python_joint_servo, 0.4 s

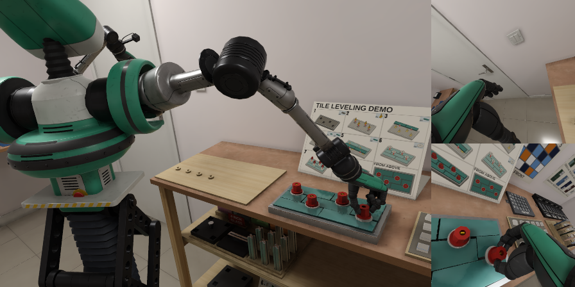R joints 60 121 -117 86 55 -10 77, 65 -773 917, 0 0 -100, 37 -93 0, 23, tips 15 27 124, 24 66 126, 7 65 125, -10 40 66, -22 39 60. L joints 85 19 -49 87 47 -107 47, 548 60 1295, 0 0 -100, -100 0 0, 96, tips 15 12 123, 21 -106 124, 4 -106 125, -13 -107 122, -28 -104 102. Torso joints 374. Base. Camera -705 -555 1412, 92 21 -33, 18 -97 -13
right.servo_j([1.047, 2.107, -2.044, 1.494, 0.954, -0.173, 1.347])
right.gripper.move(0.023)
right.move_thumb(0.015, 0.027, 0.124)
right.move_index(0.024, 0.066, 0.126)
right.move_middle(0.007, 0.065, 0.125)
right.move_ring(-0.010, 0.040, 0.066)
right.move_little(-0.022, 0.039, 0.060)
left.servo_j([1.489, 0.327, -0.852, 1.523, 0.813, -1.861, 0.815])
left.gripper.move(0.096)
left.move_thumb(0.015, 0.012, 0.123)
left.move_index(0.021, -0.106, 0.124)
left.move_middle(0.004, -0.106, 0.125)
left.move_ring(-0.013, -0.107, 0.122)
left.move_little(-0.028, -0.104, 0.102)
torso.move(0.374)
base.move(0.000, 0.000, 0.000)

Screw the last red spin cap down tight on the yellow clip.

right.servo_j([1.272, 2.121, -2.057, 1.550, 0.864, -0.631, 1.658])
right.gripper.move(0.004)
right.move_thumb(0.017, 0.047, 0.118)
right.move_index(0.022, 0.056, 0.123)
right.move_middle(0.005, 0.056, 0.122)
right.move_ring(-0.010, 0.040, 0.063)
right.move_little(-0.021, 0.040, 0.058)
left.servo_j([1.489, 0.325, -0.853, 1.520, 0.812, -1.860, 0.814])
